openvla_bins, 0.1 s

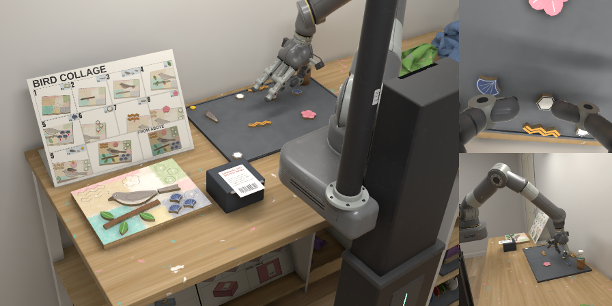R 189 -217 2096, -21 76 62, -72 30 -62, 34, tips 0 -30 158, 30 124 157, 0 28 161, -30 125 157. Base. Camera 1136, 3 -80 -60

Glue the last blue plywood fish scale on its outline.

137 124 136 128 128 128 57 128 128 128 128 128 128 128 128 128 128 128 128 128 128 128
